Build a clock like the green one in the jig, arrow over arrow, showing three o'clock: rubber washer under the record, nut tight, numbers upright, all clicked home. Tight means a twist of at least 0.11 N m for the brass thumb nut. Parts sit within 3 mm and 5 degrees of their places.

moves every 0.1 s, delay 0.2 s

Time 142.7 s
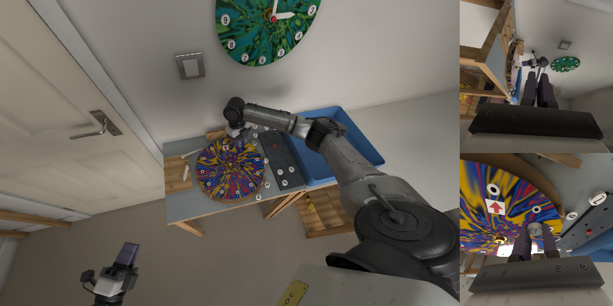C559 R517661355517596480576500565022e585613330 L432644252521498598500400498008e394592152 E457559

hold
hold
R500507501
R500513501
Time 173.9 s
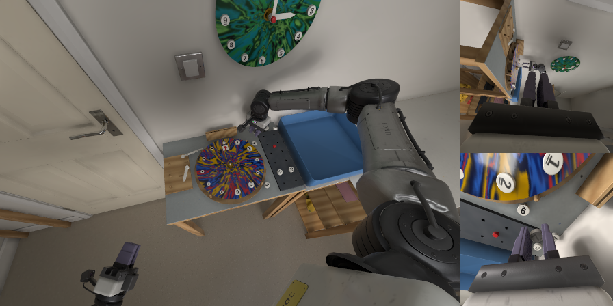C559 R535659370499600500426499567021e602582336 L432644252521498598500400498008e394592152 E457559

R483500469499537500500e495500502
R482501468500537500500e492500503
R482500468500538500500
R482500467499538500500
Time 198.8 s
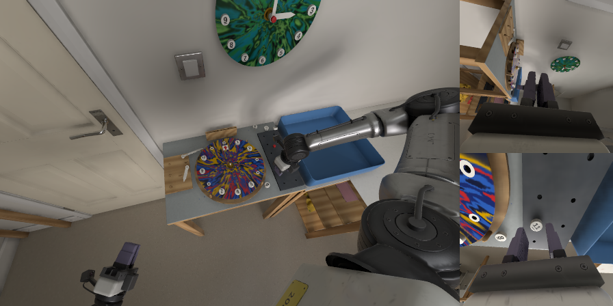C559 R561667323500600500586500550033e630576320 L432644252521498598500400498008e394592152 E457559

R500507500
hold
R500500500
hold
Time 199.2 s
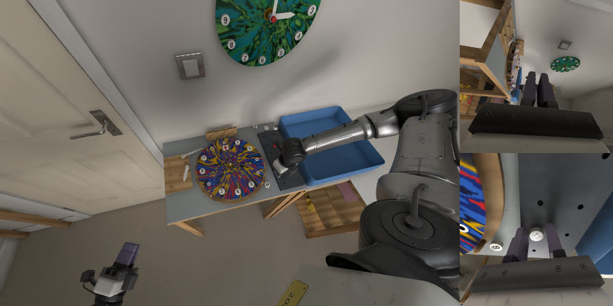C559 R561673323500600500586500550033e628579321 L432644252521498598500400498008e394592152 E457559

R500500500500500500466
R500500500
hold
hold
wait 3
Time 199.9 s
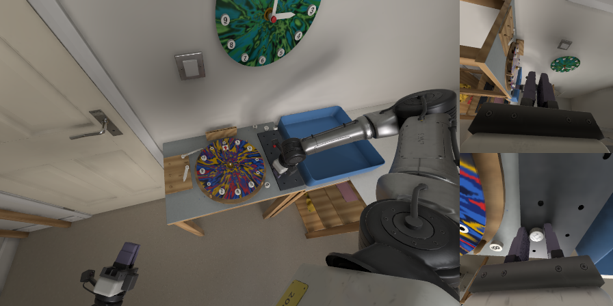C559 R561673323500600500586500550025e628579321 L432644252521498598500400498008e394592152 E457559

hold
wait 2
R498487501
R492476503500499500500
R474477510500493500500
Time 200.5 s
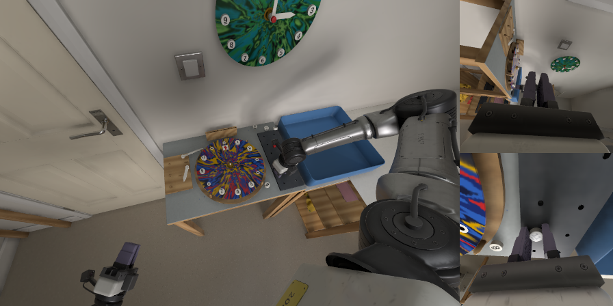C559 R561673323500600500586500550022e628579321 L432644252521498598500400498008e394592152 E457559

R456487517500486500500
R445494520500482500500e459515527
R444497521500482500500
R446498521500482500500
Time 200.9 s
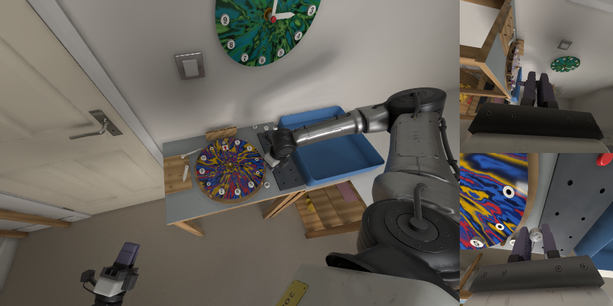C559 R548664328500600500579500562022e623580324 L432644252521498598500400498008e394592152 E457559

R446498521500482501500
R445498520500482501500
R445498521501483500500e449508515
R445499521501483500500e447505513
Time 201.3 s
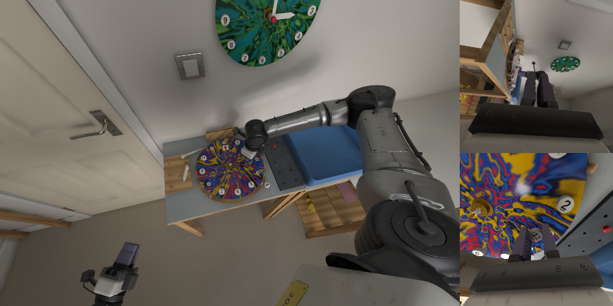C559 R525664337500600499560501580022e603586335 L432644252521498598500400498008e394592152 E457559

R445499521500482500500e446503510
R445499520500482500500
R447498520501483500500
R456498517501486501500
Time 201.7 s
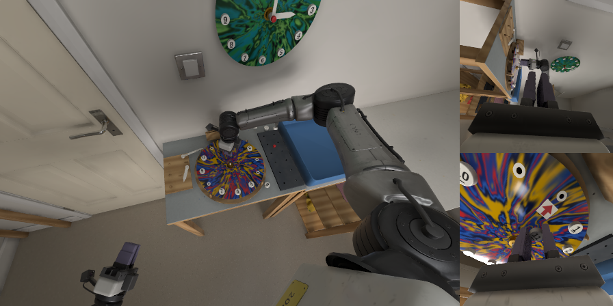C559 R501663346501600499537501593022e581589340 L432644252521498598500400498008e394592152 E457559

R467499513500489501500
R483500507500494500500
hold
hold
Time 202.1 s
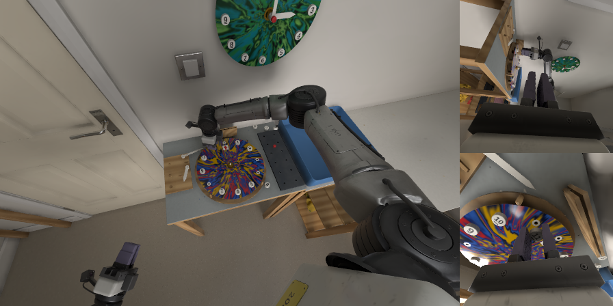C559 R484662353500600499518501598022e562591340 L432644252521498598500400498008e394592152 E457559

hold
hold
hold
R500507500500500501500
R499514500
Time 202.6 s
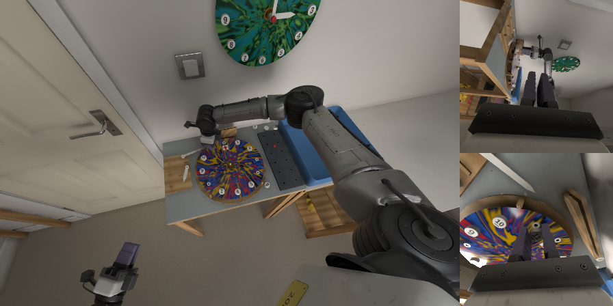C559 R484662353500600500518500598022e561591340 L432644252521498598500400498008e394592152 E457559

R499514499500500501500
R499510500
R500509500
R500508500
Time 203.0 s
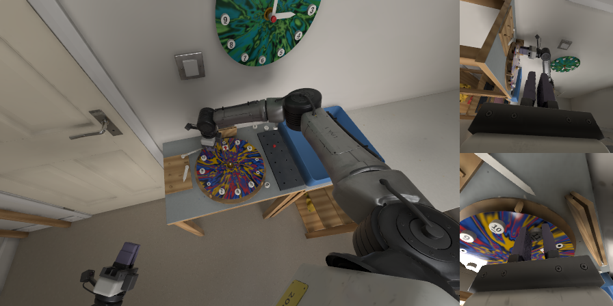C559 R484666353499600500518500598022e560593340 L432644252521498598500400498008e394592152 E457559

R500507500
hold
R500503500
R500499500
hold
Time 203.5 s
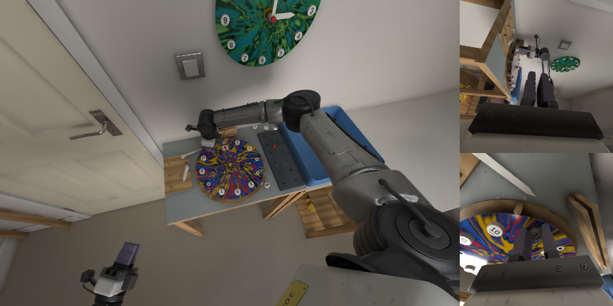C559 R484668353499600500518500598022e560594339 L432644252521498598500400498008e394592152 E457559

R500498500
hold
hold
hold
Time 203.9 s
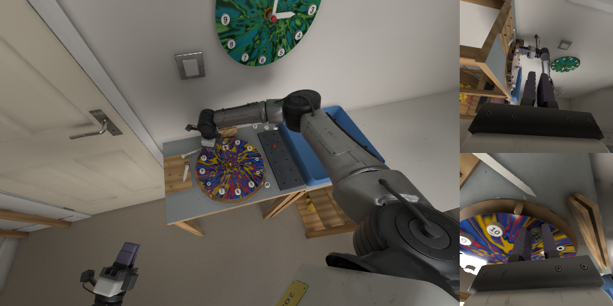C559 R484668353499600500518500598022e560594339 L432644252521498598500400498008e394592152 E457559

R499500500500500500512
hold
hold
R500499500
hold
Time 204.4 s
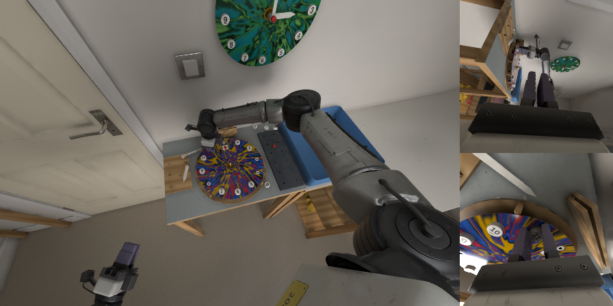C559 R484668353499600500518500598022e560594339 L432644252521498598500400498008e394592152 E457559

hold
R501498501
R503487502
R507476504500501501500e513486504
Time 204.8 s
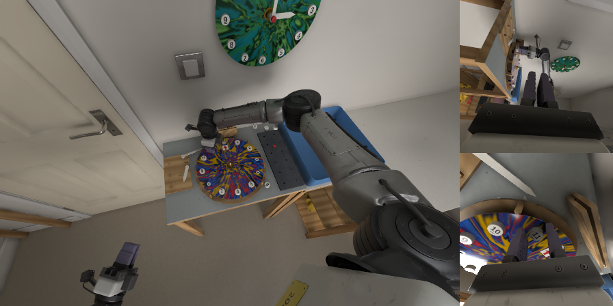C559 R484667353499600500518500598034e560594339 L432644252521498598500400498008e394592152 E457559

R523477513501510503500e528484505
R540485521501520504500
R552494526502525505500
R553498527502525505500
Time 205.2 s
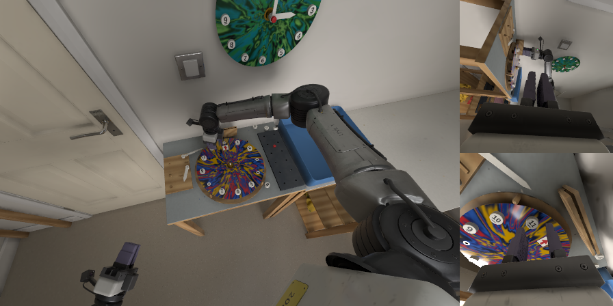C559 R488660355497600501523500597034e566589341 L432644252521498598500400498008e394592152 E457559

R552500527502524505500
R551500527503524504500
R553501527504524504500e542491490
R553500528504525504500e539489489
